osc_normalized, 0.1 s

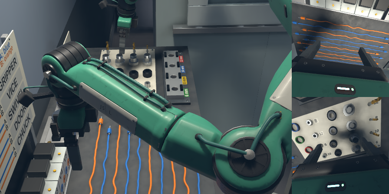R 570 -393 1012, 12 -5 -99, -8 -100 4, 110. L 619 296 1117, 0 0 -100, 0 -100 0, 110. Base. Camera 456 890 1676, 2 -81 -59, -100 -1 -2

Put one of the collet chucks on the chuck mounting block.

[-0.102, -0.070, -0.034, 0.018, 0.030, -0.044, -1.00, 0.000, 0.000, 0.000, 0.000, 0.000, 0.000, -1.00, 0.000, 0.000, 0.000]
